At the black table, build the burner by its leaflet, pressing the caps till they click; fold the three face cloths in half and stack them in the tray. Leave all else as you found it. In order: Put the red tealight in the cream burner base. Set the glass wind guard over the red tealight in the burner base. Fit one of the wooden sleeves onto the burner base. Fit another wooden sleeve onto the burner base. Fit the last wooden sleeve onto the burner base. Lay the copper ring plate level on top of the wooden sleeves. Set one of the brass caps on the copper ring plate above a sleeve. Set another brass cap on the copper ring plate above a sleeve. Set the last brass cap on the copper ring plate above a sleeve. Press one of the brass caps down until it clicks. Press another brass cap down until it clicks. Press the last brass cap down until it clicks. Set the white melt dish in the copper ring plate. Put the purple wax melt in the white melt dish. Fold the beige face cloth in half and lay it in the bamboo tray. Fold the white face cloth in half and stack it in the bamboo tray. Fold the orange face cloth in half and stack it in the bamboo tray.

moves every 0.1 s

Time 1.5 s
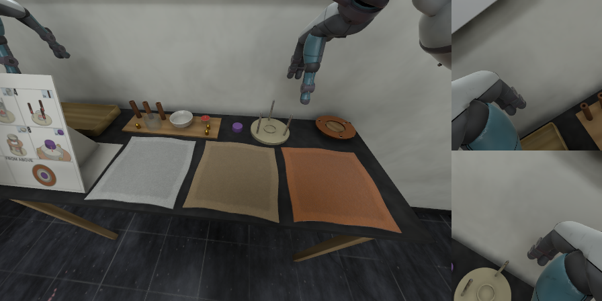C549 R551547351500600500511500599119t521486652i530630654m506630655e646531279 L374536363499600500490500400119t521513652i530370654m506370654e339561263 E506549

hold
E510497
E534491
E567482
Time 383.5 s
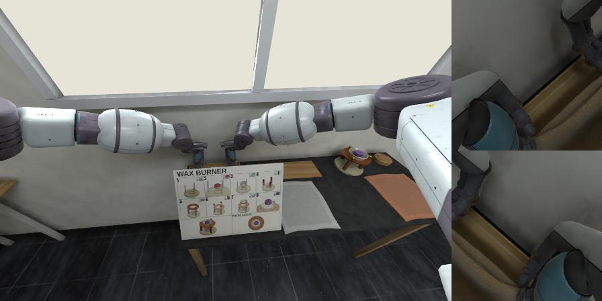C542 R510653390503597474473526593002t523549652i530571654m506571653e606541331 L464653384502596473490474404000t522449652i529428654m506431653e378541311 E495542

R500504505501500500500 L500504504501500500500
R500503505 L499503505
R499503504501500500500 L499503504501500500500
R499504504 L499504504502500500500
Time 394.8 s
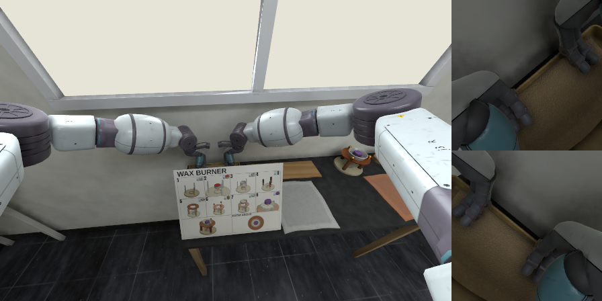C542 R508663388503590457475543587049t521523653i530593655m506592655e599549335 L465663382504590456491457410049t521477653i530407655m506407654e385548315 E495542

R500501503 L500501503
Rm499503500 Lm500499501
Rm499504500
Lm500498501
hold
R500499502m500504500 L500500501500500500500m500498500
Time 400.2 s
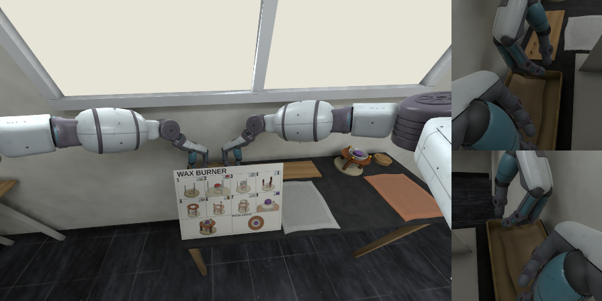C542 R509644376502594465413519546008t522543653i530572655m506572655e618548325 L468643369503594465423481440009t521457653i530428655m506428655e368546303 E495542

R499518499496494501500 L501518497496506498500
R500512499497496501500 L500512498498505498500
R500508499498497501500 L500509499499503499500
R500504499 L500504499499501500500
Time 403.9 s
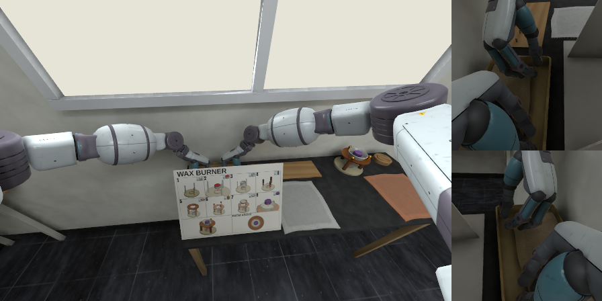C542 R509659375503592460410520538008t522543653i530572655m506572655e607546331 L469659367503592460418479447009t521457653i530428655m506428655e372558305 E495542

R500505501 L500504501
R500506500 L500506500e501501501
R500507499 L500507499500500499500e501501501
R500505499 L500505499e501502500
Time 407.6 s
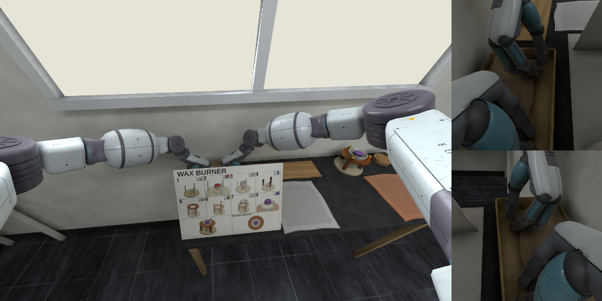C542 R509664375504591459410521538008t522543653i530572655m506572655e606549332 L468666371504592460418480447009t521457653i530428655m506428654e375563306 E495542

L500501504
L500501503
Lm499498501
Lm499497501
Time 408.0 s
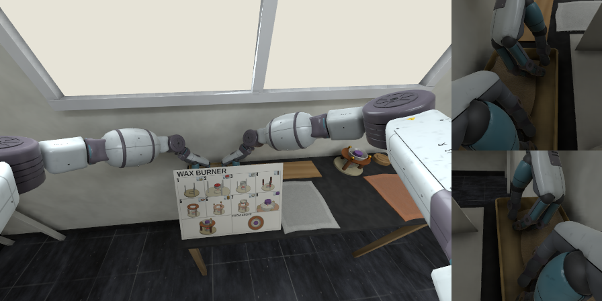C542 R509664375504591459410521538008t522543653i530572655m506572655e606549332 L468666372504592460418480447009t521457653i530428655m506428655e375564307 E495542

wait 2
R500500501 L499500501
R500499503501500500500 L499498502m500497501
R499498505 L499497503
R499498506 L499497503
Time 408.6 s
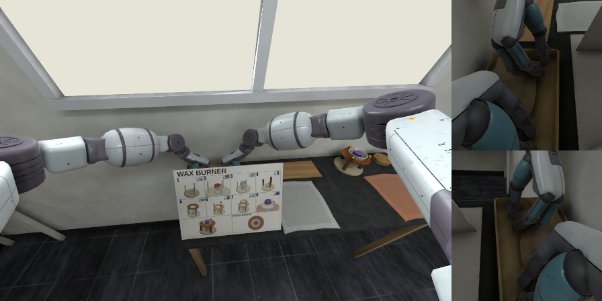C542 R509664376504592460410520538008t522543653i530572655m506572655e605549332 L468665373504592460418480447010t521457653i530428655m505426655e375563307 E495542

R499499506501500501500 L500497503500500501500
R500500505 L500497503m500501500
R500499506 L500497504m500502499
R499500506 L499499504
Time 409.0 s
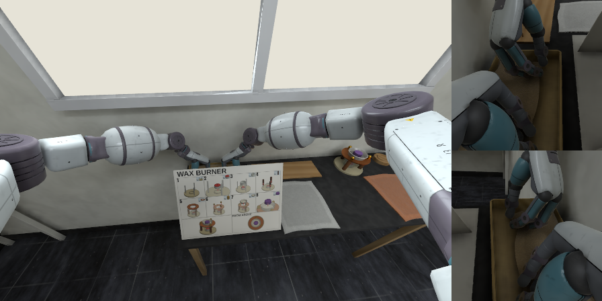C542 R508663379503592461410519538008t522543653i530572655m505572655e605550332 L468664374503592460418480447010t521457653i530428655m506427655e376563307 E495542

R499500506501500500500 L499501505501500500500
R500501505 L500501505
R500500506 L500500505
R500500506501500500500e496498502 L500500505501500500500
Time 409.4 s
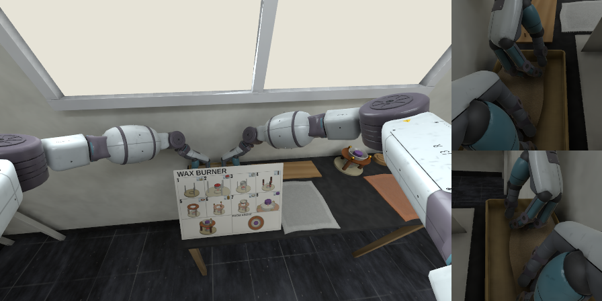C542 R508663381503592462410519538008t522543653i530572655m506572655e604551332 L468664376503592461418480447009t521457653i530428655m506428654e377563308 E495542

R500501506 L500501505
R499500505 L500500505
R499501503 L500500504
L500500502
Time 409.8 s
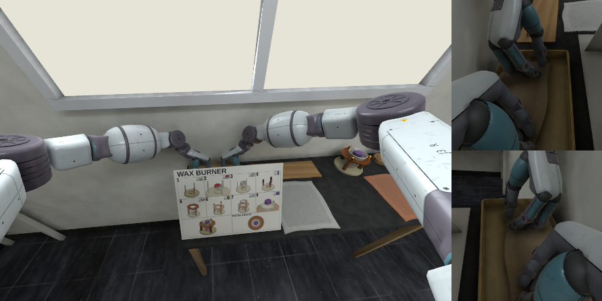C542 R508664384503593462410519539008t522543653i530572655m506572655e603551333 L468664378503592462418481446009t521457653i530428655m506428654e378564308 E495542

hold
hold
hold
L499501500
R500502500 L499502500
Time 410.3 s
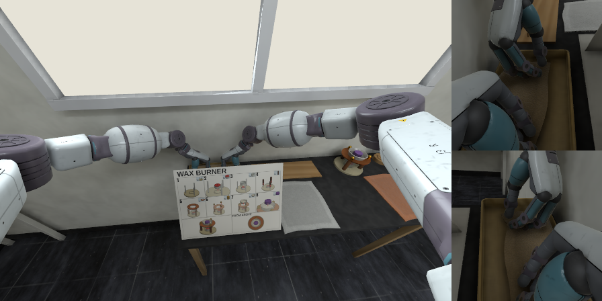C542 R508664384503593463410519539008t522543653i530572655m506572655e603551333 L467664378503592462418481446009t521457653i530428655m506428654e378564308 E495542

L500502500
R500502500
R500501500 L500501499
R500502499
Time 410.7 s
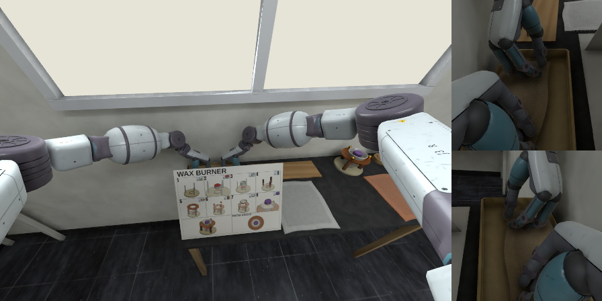C542 R508664384503593463410519539008t522543653i530572655m506572655e603552333 L467665378503592462418481446009t521457653i530428655m506428654e378564308 E495542

L500502499
R500501499 Lt500499500
R500502498 L500501499
R501502496 L500500497m501499501
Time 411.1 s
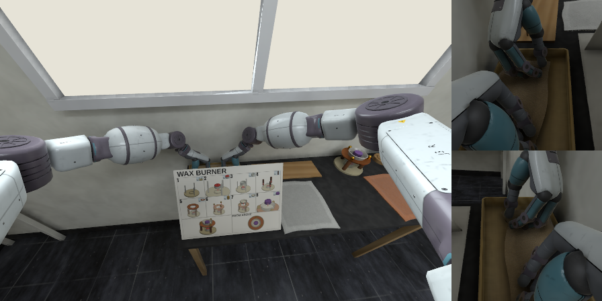C542 R508665383503593463410519539008t522543653i530572655m506572654e603552333 L468665378503592462418481446008t521456653i530428655m506428654e378564308 E495542

R501501495m501500500 L500500495
R501499495 L501500495
R500499496 L501500496
R500500496m500501500 L501500496
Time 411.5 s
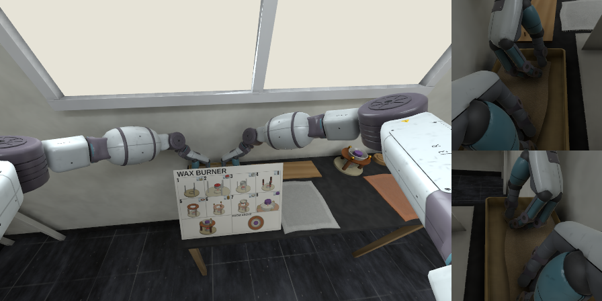C542 R508665381503593463410519539008t522544653i530572655m506572654e604551332 L468665376503592462418481446008t521456653i530428655m507428655e377564308 E495542

R501500496 L500500496
R501500496 L500500496m499499500
R500500495m499501500 L501499495
R500500495 L501500495
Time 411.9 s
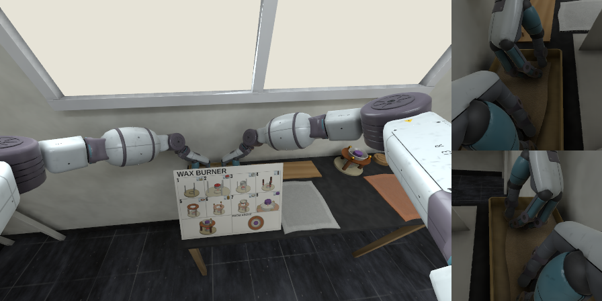C542 R508665379503593462410519539008t522544653i530572655m506572654e605551332 L468664374503592462418481446008t521456653i530428655m506427654e376564307 E495542

R501500496 L500500496
R501500496 L500500496
R500501497m500500501 L500500497
hold
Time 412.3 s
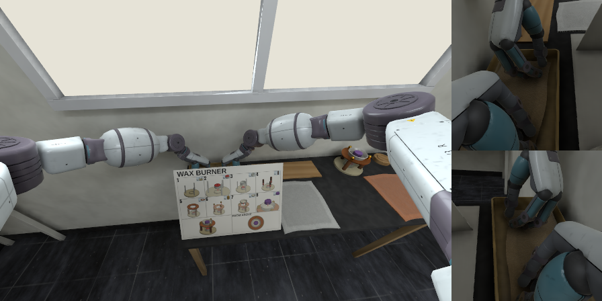C542 R509665378503593463410519539008t522544653i530572655m505572655e606550331 L468664372503592462418481446008t521456653i530428655m506427654e375563306 E495542

hold
R500495500 L500495500501499500500
R500489500501500500500 L500489500
R500481500501501499500 L500481500501499501500m500501500
R500477500501502499500e503480499 L500477500501499501500
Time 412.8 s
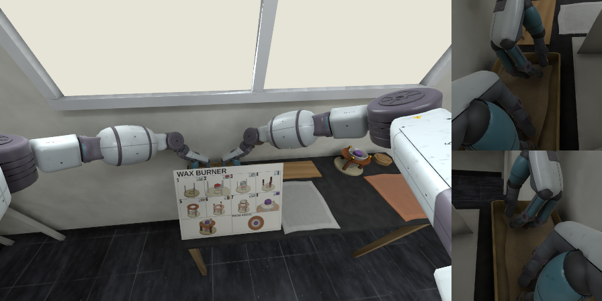C542 R509660377503593463410519539008t522544653i530572655m505573655e607547331 L468660372503593463419481445008t521456653i530428655m506427655e373561305 E495542

R500474501501502499500e504478498 L500474501501498501500
R501475501501502499500e504478498 L499475500501497501500
R500476501502503499500e504477497 L499476500502496501500e492479496
R500475501503505499500t500498501i500502500m500502500 L499476500503495501500t500501500i500499500m500499500
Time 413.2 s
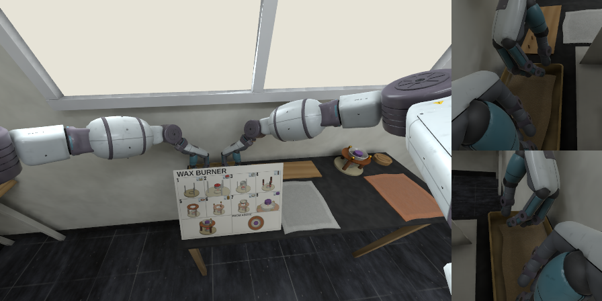C542 R509649378503594466412519543008t522544653i530572655m505573655e609537330 L468649372503594465421481441008t521456653i530428655m506428654e370552304 E495542

R500475500503507498500e507477494 L500474501504493502500t500502500i500498500m500498500
R501476499504507498500t500499500e509480493 L500476499504492503500t500501500i500499500m500499500
R501477500504508498500t500498500i500503500m500502500e510481492 L500477500504492503500t500504500i500497500m500496500
R501476501505509498500t500500499i500501500m500500499e509482492 L500476500504492503500t500501500i500499500m500499500
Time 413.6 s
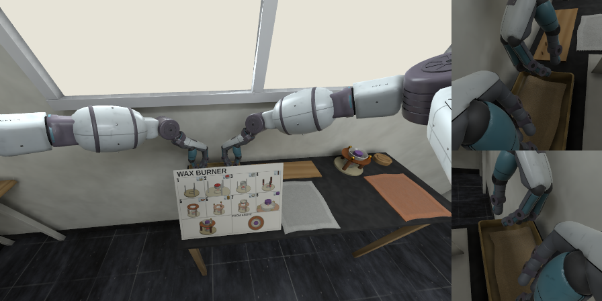C542 R509639378502596471418518554013t521542654i530575655m505575655e613528327 L468639373503596472429482432012t521458653i530426655m506426654e367542302 E495542

R500477500505509498500t500496500i500503500m500503500e508483492 L500477500504491503500t500504500i500496500m500496500
R500478500505508498500t500499500i500501500m500501500e507485493 L500477500504491503500t500501500i500499500m500499500
R500480500504509498500t500496500i500504500m500504500e508489493 L499480500504491503500t500504500i500496500m500496500
R501482500504509498500t500499500i500501500m500501500e508495494 L499483500504491502500t500501500i500499500m500499500
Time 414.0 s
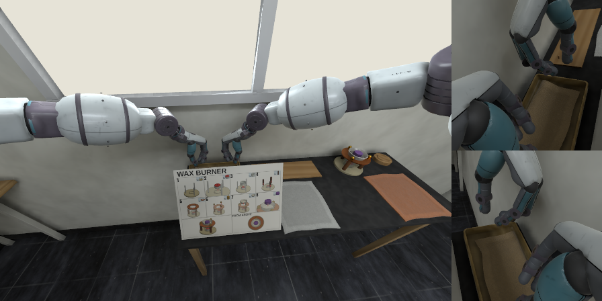C542 R509630379502597477425516564017t521539653i530577655m505577655e616521324 L468630373503597477439483423017t521461653i530424655m506423654e366533300 E495542

R500485501504509498500t500496500i500504500m500504500e509499494 L499486501504491502500t500504500i500496500m500496500
R500489501504509499500t500499500i500501500m500501500e509503495 L499489501503491502500t500501500i500499500m500499500
R501492501503510499500t500496500i500504500m500504500e505500497 L499491501503491502500t500504500i500496500m500496500
R500494501503510499500t500499500i500501500m500501500 L499494501503491502500t500501500i500499500m500499500
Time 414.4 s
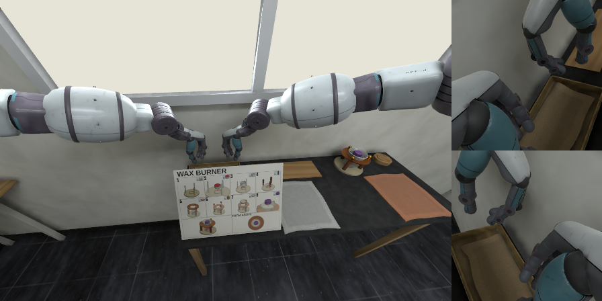C542 R509624379501598482435514575023t521537653i530580655m505580655e619521322 L467624374503598483451486414023t521463653i530421655m506420654e365528298 E495542

R499494501504509499500t500496500i500504500m500504500 L499495500503491502500t501504500i500496500m500496500
R500495500504509499500t500499500i500501500m500501500 L498495501503490501500t501501500i500499500m500499500
R501496500503510499500t500496500i500504500m500504500 L498495500503490501500t500504500i500496500m500496500e500495499
R500495501503510499500t500499500i500501500m500501500 L499495501503491502500t500501500i500499500m500499500
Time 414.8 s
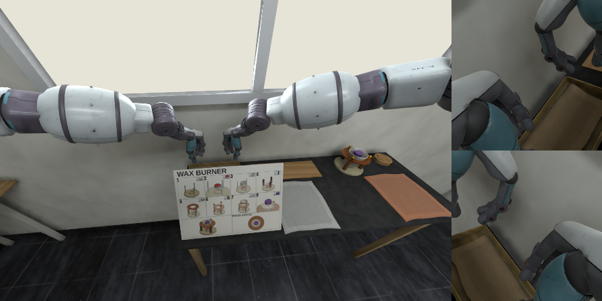C542 R509622379500599488449510585030t521533653i530583655m505583655e620519321 L466622374503599488466490407030t521467653i530417655m505417654e365526297 E495542

R500495501503509499500t500496500i500504500m500504500 L500495501503491502500t500504500i500496500m500496500
R500496501503509499500t501499500i500501500m500501500 L499496500503490502500t500501500i500499500m501500500
R500496501504510499500t501496500i500503500m500504500e497496501 L498496500503490502500t500504500i500496500m500497500
R500495501504509499500t500493500i500506500m500506500 L499495501503491501500t500507500i500494500m500494500
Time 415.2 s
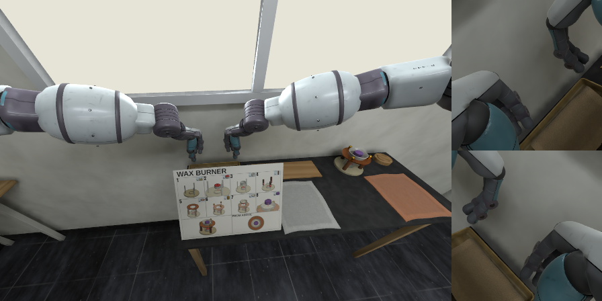C542 R509620380499600493462506592035t521530653i530586655m505586655e619519321 L466620374501600493480493402036t521470653i530414655m506414655e365525298 E495542

R499495500503508499500t500492500i500507500m501507500 L499495501503492501500t500508500i500493500m500493500
R500497500502507499500 L499497500503493501500m500495500
R500497501502505499500m500502500 L500497500502495501500
R500498501501503499500 L500498500501497501500
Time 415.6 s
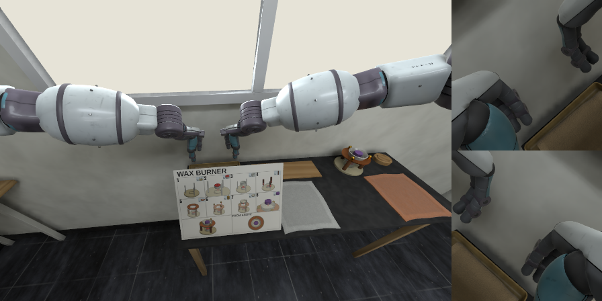C542 R509618381500600497472503596050t521523653i530593655m506593655e618518322 L465618375501600497490497401050t521477653i530407655m506407655e366526298 E495542

hold
hold
hold
B500498500
B500495500
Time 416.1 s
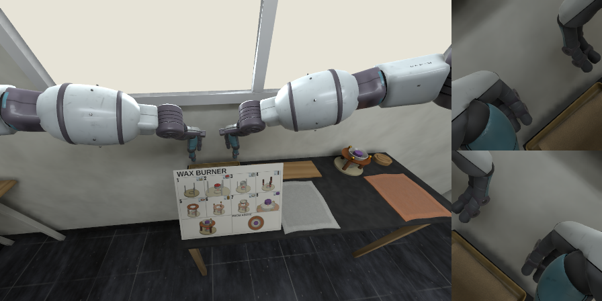C542 R509618381500600497473503596050t521523653i530593655m506593655e618518322 L465618375500600497491497400050t521477653i530407655m506407655e366526299 E495542

B499492500
B499489500
L502500500 B499485500
B499482500
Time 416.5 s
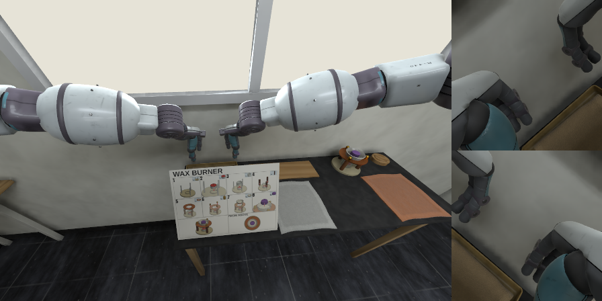C542 R509618381501600497473503596050t521523653i530593655m506593655e618518322 L465618375500600497491497400050t521477653i530407655m506407655e366526299 E495542

B499479500
B499477500
R501500500 B499474500
B498471500
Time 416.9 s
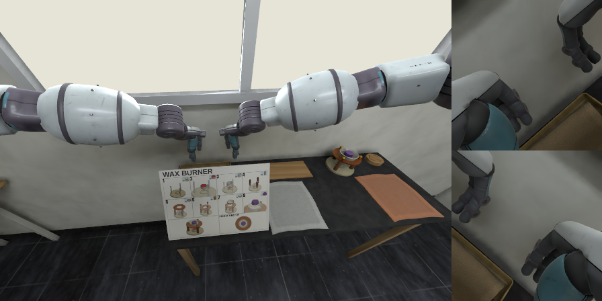C542 R509618381501600497473503596050t521523653i530593655m506593655e618518322 L465618375500600497491497400050t521477653i530407655m506407655e366526299 E495542

B498469500
B498467500
B498466500
B498464500
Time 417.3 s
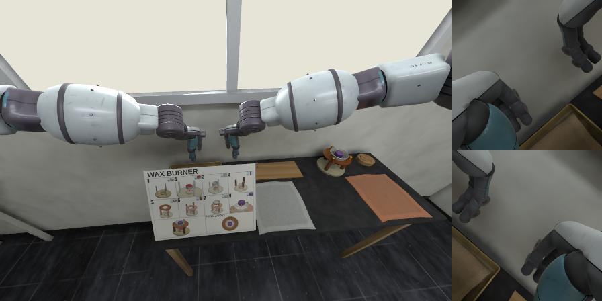C542 R509618381500600497473503596050t521523653i530593655m506593655e619518322 L465618375500600497491497400050t521477653i530407655m506407655e368526299 E495542

R500501500500501500500 B498463499
B498462499
B498461500
B498461500
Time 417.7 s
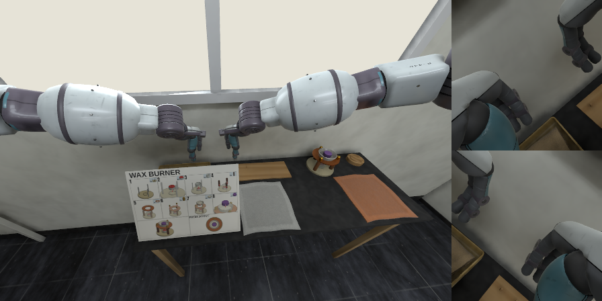C542 R509618381500600497474503596050t521523653i530593655m506593655e617518322 L465618375500600497491497400050t521477653i530407655m506407655e366526299 E495542

B498461500
B498461500
B497461500
B497462500
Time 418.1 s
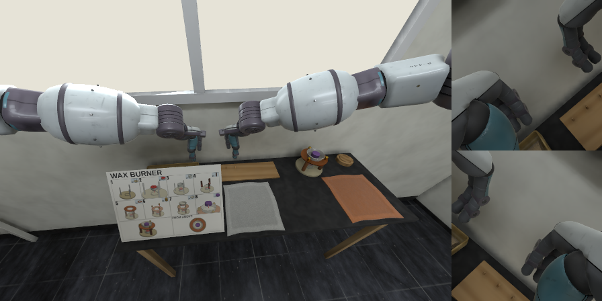C542 R509618381500600497474503596050t521523653i530593655m506593655e617518322 L465618375500600497491497400050t521477653i530407655m506407655e366526299 E495542

B498464500
R500499500 B498465500
B498466500
B498468500
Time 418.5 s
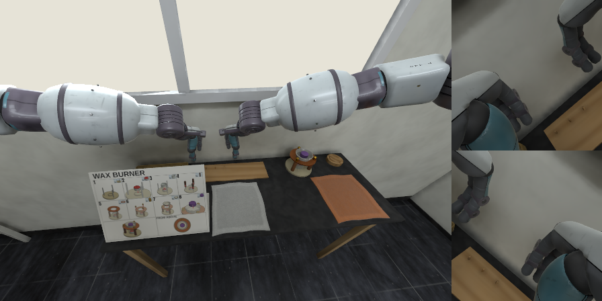C542 R509618381500600497474503596050t521523653i530593655m506593655e619518322 L465618375500600497491497400050t521477653i530407655m506407655e368526299 E495542

B499470500
B499473500
B499475500
B498478500
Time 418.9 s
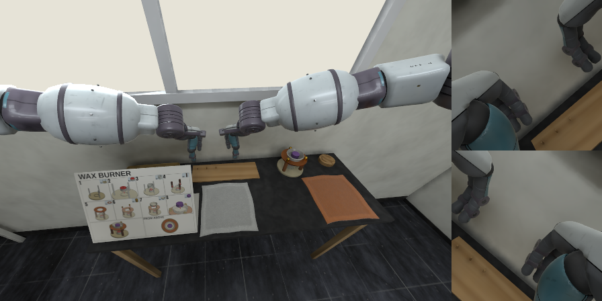C542 R509618381500600497474503596050t521523653i530593655m506593655e617518322 L465618375500600497491497400050t521477653i530407655m506407655e366526299 E495542

B499481500
B499484500
B499486500
B499490500
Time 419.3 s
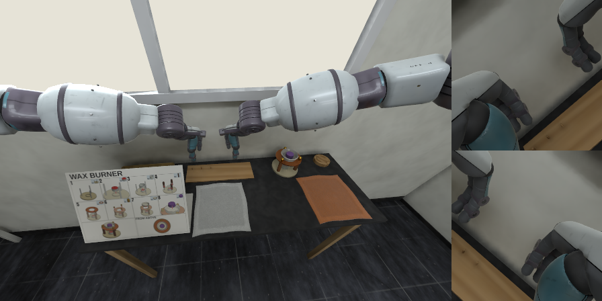C542 R509618381500600497474503596050t521523653i530593655m506593655e617518322 L465618375500600497491497400050t521477653i530407655m506407655e366526299 E495542

B500493500
hold
hold
hold
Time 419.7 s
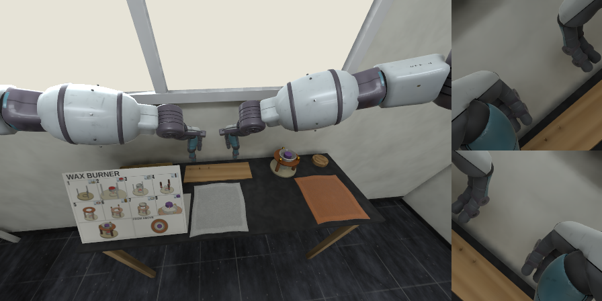C542 R509618381500600497474503596050t521523653i530593655m506593655e617518322 L465618375500600497491497400050t521477653i530407655m506407655e366526299 E495542

hold
hold
hold
R502501494 L502501494
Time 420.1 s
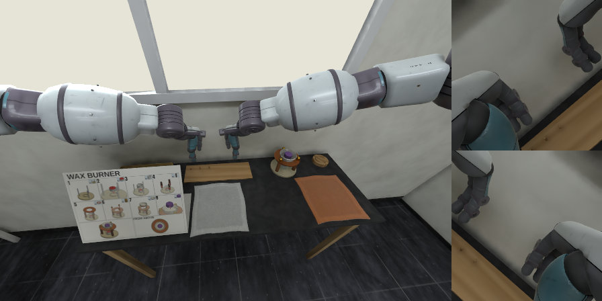C542 R509618381500600497474503596050t521523653i530593655m506593655e617518322 L465618375500600497491497400050t521477653i530407655m506407655e366526299 E495542

R503502487 L504502487
R505503478 L506503478
R507503472501501500500e512502492 L507503472501499500500e497502498
R508504470e512502492 L509504470e498501498
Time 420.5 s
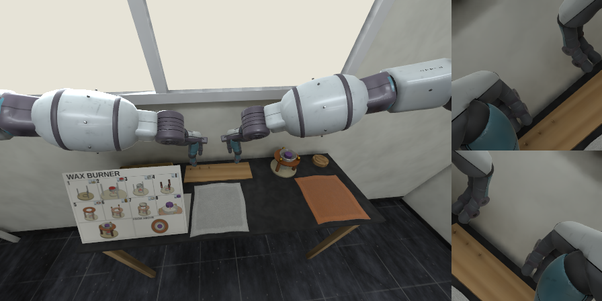C542 R511619374500600497474503597050t521523653i530593655m506593655e622519320 L467619368500600497492497400050t521477653i530407655m506407655e365527297 E495542

R508504470501500500500e512503492 L509504471501500500500e499502499
R507504471e512504492 L509504471e499503500
R508507471500501500500e511506493 L508507470500500501500e500505501
R507506472e510505493 L508505473e501505502
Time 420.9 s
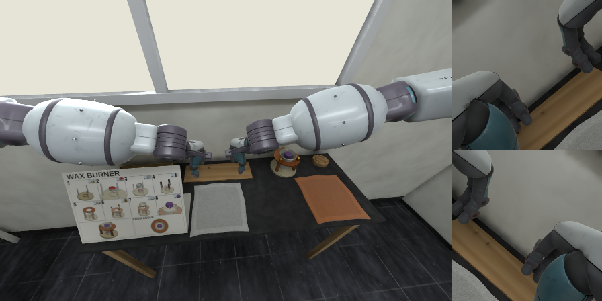C542 R514620361500600499475501597050t521523653i530593655m506593655e627521316 L471621355500600499492499400050t521477653i530407655m506407655e364528297 E495542

R506507473e508506494 L508507474500499500500e501505503
R506512475500500500500e506510497 L506512475500499500500e502509503
R504514479501500500500e504510499 L505513479501500500500e502510503
R503517482 L504518482e502512504
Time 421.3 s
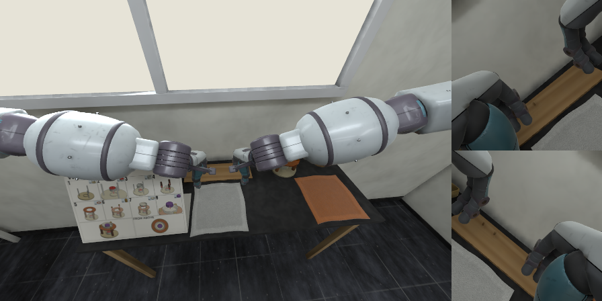C542 R517625349500600500476500597050t521523653i530593655m506593655e630525315 L474625343500600501493501400050t521477653i530407655m506407655e364532299 E495542

R502522485 L502523484
R501525488500501500500 L500525489500500500500
R499527490501501500500e495519507 L500527491
R498529492e493518508 L499530492501501500500
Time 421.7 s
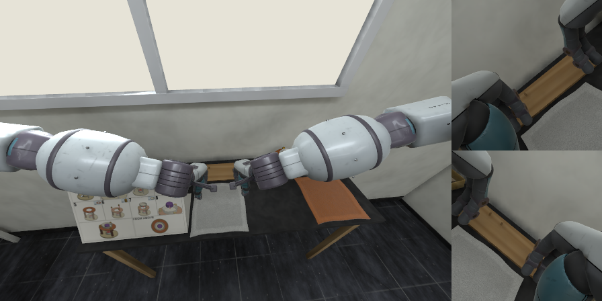C542 R517636343500600501476499597050t521523653i530593655m506593655e629533316 L475635337500600501493501400050t521477653i530407655m506407655e365540300 E495542

R498529494e498529504 L499530493
R499530494e502538500 L498530495e504519502
R499531495e500533500 L498530496e503519503
R499530498e495524503 L498530498e504519501
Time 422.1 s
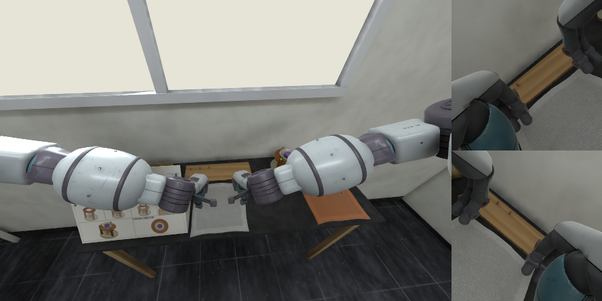C542 R517648340500600501476499597050t521523653i530593655m506593655e628546318 L474648335500600502492502400050t521477653i530407655m506407655e366548301 E495542

R498530499e493520504 L498531499e504520501
R497526500e493517503 L498527500e503518501
R498523499e494515503 L498522500e503515500
R499516500e496511502 L499516500
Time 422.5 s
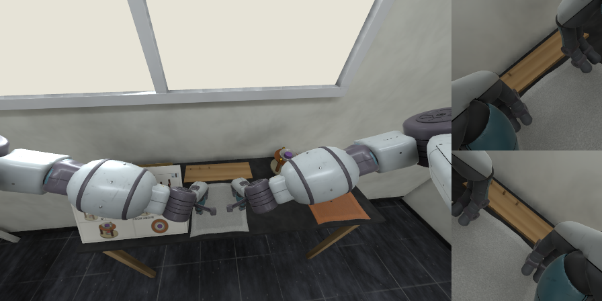C542 R516659340500600501476499597050t521523653i530593655m506593655e626554319 L473659335500600501492501400050t521477653i530407655m506407655e368556301 E495542

R499510500e498508501 L500510500
R500505500e499504500 L500505499
Re500501499
hold
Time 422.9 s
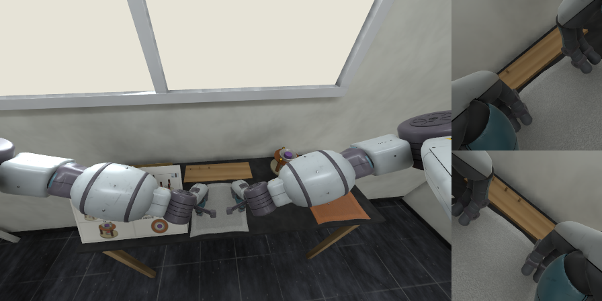C542 R516663340500600501476499597050t521523653i530593655m506593655e625556320 L473663335500600502492502400050t521477653i530407655m506407655e368557301 E495542

hold
R499504499 L500504500
R499506500501500500500 L500506500
R499507500 L499507500
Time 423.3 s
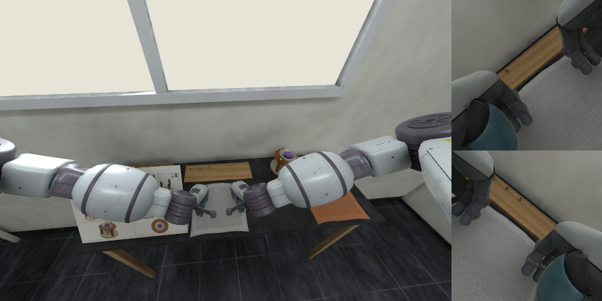C542 R516665340500600502476498597050t521523653i530593655m506593655e624557320 L473664335500600502492502400050t521477653i530407655m506407655e368558301 E495542

R500506500 L499506500
R500506500 L499507500
R500506500e498502501 L500507499
R499504500e498501502
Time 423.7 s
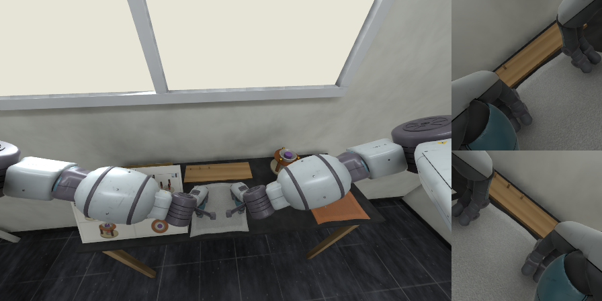C542 R516667340500600502476498597050t521523653i530593655m506593655e624559320 L473667335500600501492501400050t521477653i530407655m506407655e368561301 E495542

Re499500501 L500501500
L500500500500500501500
hold
hold
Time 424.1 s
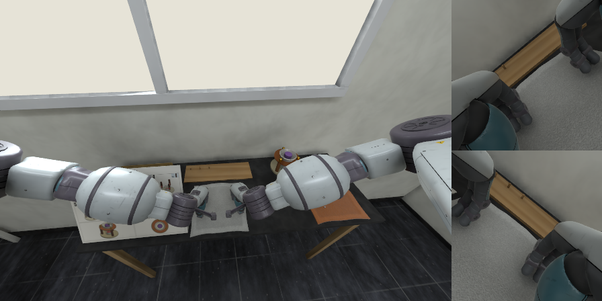C542 R515668340500600502476498597050t521523653i530593655m506593655e623559320 L473668335499600502492502400050t521477653i530407655m506407655e369561301 E495542

hold
R500501500 L499501500
R500502500 L499502500
R500503500 L500503500
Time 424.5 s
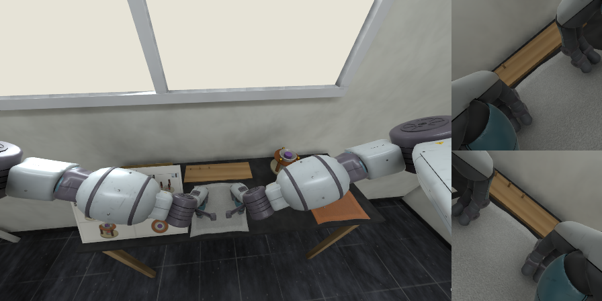C542 R515668340500600502476498597050t521523653i530593655m506593655e623559320 L473668335499600502492502400050t521477653i530407655m506407655e369561301 E495542

R500503500 L501503500
R500503500 L500504500
R500503500
Lt501500500
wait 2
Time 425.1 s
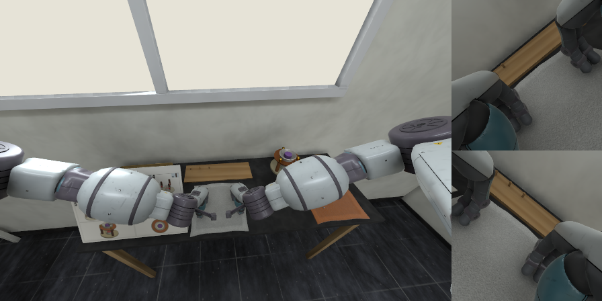C542 R515669340500600502476498597050t521523653i530593655m506593655e623560320 L473669335499600501492501400051t521477653i530406654m506407655e369561302 E495542

Li500500499
Rm501500500 L500502500
hold
Lt502500500
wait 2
Rt500501500i500499500 Lt501498501i500502501m500502500
Rt501506499i500496499m500498499 L500503501t501496500
Rt501511499i500493499m500496499 Lt501489498i500506499m500504499
Rt501513498i500491499m500496499 Lt502482497i500510498m500506499
